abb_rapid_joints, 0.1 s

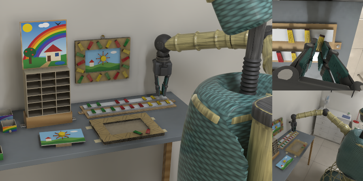R joints 107 37 60 74 109 76 -126, 907 -298 839, -1 1 -100, -39 -92 0, 14. Torso joints 516. Base. Camera -744 789 1641, 80 -46 -38, -49 -87 4
MoveAbsJ [107.4,37.2,60.2,74.4,109.3,76.0,-126.0], vmax, fine, tool0;
g_MoveTo 13.7;
Set_torso [516.2];
Set_base [0.0,0.0,0.0];

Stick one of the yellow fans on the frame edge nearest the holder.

MoveAbsJ [109.2,36.0,57.9,77.0,110.9,74.2,-102.0], vmax, fine, tool0;
g_MoveTo 8.8;
